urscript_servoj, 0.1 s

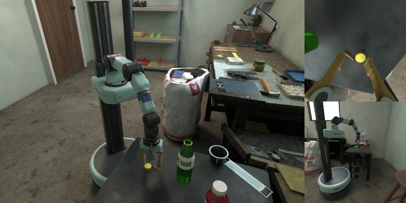R joints 1 76 68 0 36 46, 423 -4 542, 0 0 -100, -73 -69 0, 54. Torso joints 527. Camera 918 -297 1167, -75 45 -49, 51 86 0
servoj([0.0114, 1.3281, 1.1781, -0.0027, 0.6329, 0.8067])
rq_move(118)
set_torso([0.527])

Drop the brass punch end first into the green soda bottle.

servoj([0.0082, 1.3191, 1.1733, -0.0021, 0.6464, 0.5825])
rq_move(209)
